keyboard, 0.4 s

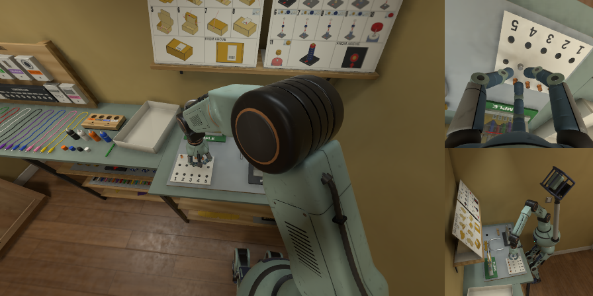R -100 583 364, 1 100 1, -95 0 30, 22, tips 0 -19 147, 16 9 147, -17 9 146. Base. Camera 665, 0 80 60, 100 0 0

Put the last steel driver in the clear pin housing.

> a3 f14 w1 x1
